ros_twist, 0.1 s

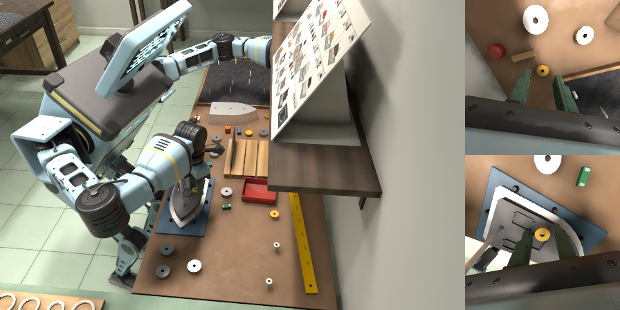R 446 -98 62, 0 0 -100, 86 -51 0, 35. L 570 503 60, 0 -1 -100, -98 20 0, 36. Base. Camera 865 -768 862, -31 70 -65, 92 39 -1

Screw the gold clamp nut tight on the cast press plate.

right_twist: {linear: {x: 0.002, y: 0.003, z: 0.001}, angular: {x: 0.00, y: -0.01, z: 2.05}}
right_gripper: {position: 0.035}
left_twist: {linear: {x: 0.000, y: 0.000, z: 0.000}, angular: {x: 0.00, y: 0.00, z: 0.00}}
left_gripper: {position: 0.036}
cmd_vel: {linear: {x: 0.000, y: 0.000}, angular: {z: 0.00}}
